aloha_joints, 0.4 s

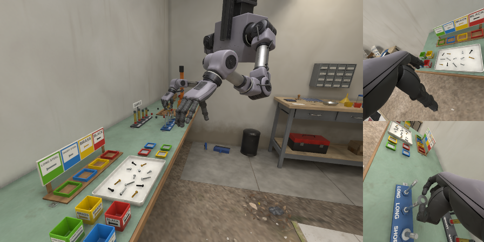R joints -20 17 119 24 -61 -13, 365 -300 127, 0 0 -100, 94 34 0, 13, tips 15 27 108, 23 65 109, 5 44 64, -12 42 57, -28 40 52. L joints 25 25 91 25 -79 1, 593 424 283, 0 0 -100, -100 0 0, 96, tips 15 12 123, 26 -105 124, 5 -106 125, -16 -106 122, -40 -102 103. Torso joints 647. Base. Camera 907 911 464, -46 -83 -31, -88 48 2
[0.429, 0.433, 1.594, 0.431, -1.375, 0.010, 1.00, 0.015, 0.012, 0.123, 0.026, -0.105, 0.124, 0.005, -0.106, 0.125, -0.016, -0.106, 0.122, -0.040, -0.102, 0.103, -0.355, 0.299, 2.075, 0.420, -1.070, -0.228, 0.14, 0.015, 0.027, 0.108, 0.023, 0.065, 0.109, 0.005, 0.044, 0.064, -0.012, 0.042, 0.057, -0.028, 0.040, 0.052, 0.647, 0.000, 0.000, 0.000]

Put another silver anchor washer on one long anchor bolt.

[0.429, 0.433, 1.594, 0.431, -1.375, 0.010, 1.00, 0.015, 0.012, 0.123, 0.026, -0.105, 0.124, 0.005, -0.106, 0.125, -0.016, -0.106, 0.122, -0.040, -0.102, 0.103, -0.353, 0.296, 2.055, 0.424, -1.062, -0.235, 0.00, 0.016, 0.030, 0.107, 0.023, 0.062, 0.108, 0.005, 0.044, 0.064, -0.012, 0.042, 0.057, -0.027, 0.039, 0.053, 0.647, 0.000, 0.000, 0.000]
